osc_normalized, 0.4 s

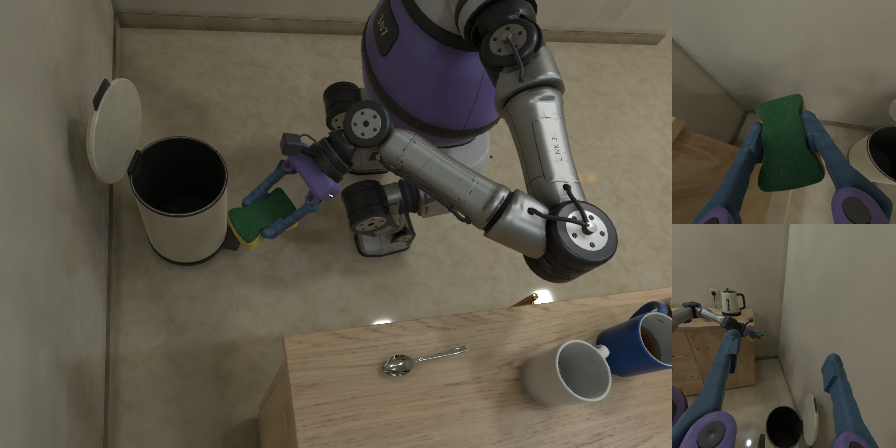R 475 -177 1130, 27 96 -7, 95 -28 -17, 100. L 477 450 823, 74 34 -59, 41 -91 -1, 42. Camera 560 788 1492, -25 -41 -87, -96 17 20

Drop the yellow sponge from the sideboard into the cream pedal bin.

[0.000, 0.000, 0.000, 0.000, 0.000, 0.000, -1.00, 0.130, -0.435, -0.285, 0.009, 0.001, -0.455, 0.22]
